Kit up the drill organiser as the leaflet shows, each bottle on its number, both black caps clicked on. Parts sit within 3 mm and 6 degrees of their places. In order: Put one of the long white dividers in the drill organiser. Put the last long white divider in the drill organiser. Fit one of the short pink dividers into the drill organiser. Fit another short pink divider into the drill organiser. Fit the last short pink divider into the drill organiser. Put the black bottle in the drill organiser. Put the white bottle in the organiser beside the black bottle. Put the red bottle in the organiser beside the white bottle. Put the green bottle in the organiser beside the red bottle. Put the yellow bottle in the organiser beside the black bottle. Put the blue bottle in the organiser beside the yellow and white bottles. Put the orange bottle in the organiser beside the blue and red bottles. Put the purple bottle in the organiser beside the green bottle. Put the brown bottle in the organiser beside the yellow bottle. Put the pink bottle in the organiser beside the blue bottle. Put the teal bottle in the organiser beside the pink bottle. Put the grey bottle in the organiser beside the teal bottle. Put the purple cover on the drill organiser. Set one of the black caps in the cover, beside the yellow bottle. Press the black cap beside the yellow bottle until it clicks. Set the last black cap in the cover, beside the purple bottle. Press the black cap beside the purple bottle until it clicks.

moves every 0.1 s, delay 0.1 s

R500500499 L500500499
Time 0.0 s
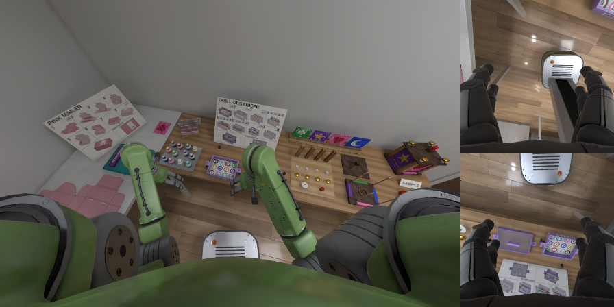C559 R520658302500600500400500499126t518426647i518574647m482574647r482426647e555619237 L426670311500600500600500502126t518574647i518426647m482426647r482574647e452631243

R500501499 L500501499
R500506499e500506500 L500505500e500506500
R500512500e500513500 L500512500e500513500
R500518500e500518500 L500518499e500518500
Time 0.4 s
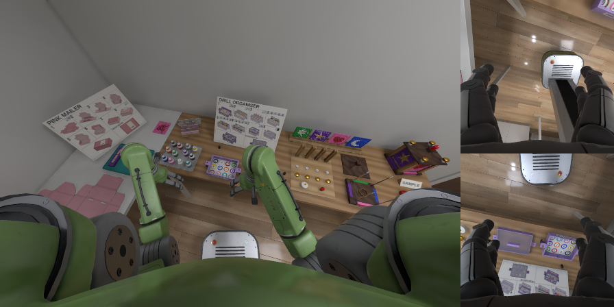C559 R520659302500600500400500499126t518426647i518574647m482574647r482426647e555619237 L426670312500600500600500502126t518574647i518426647m482426647r482574647e452630243

R501522499e500522499 L500522499e500521499
R501525499e500525499 L501525499e500524499
R500525499e500524500 L501525499e500524499
R500523499e500523500 L500523500e500523500
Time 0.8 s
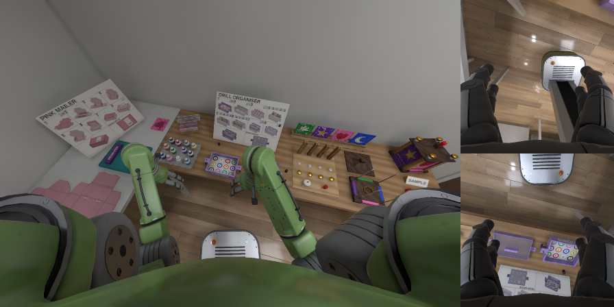C559 R520660302500600500400500499126t518426647i518574647m482574647r482426647e555619237 L426671311500600499600500502126t518574647i518426647m482426647r482574647e452630243

R500522499e500522500 L500522499e500523500
R500521500e500522500 L500521499e500523500
R500522499e500523500 L500522499e500522500
R501522499e500523500 L500522500e500522500
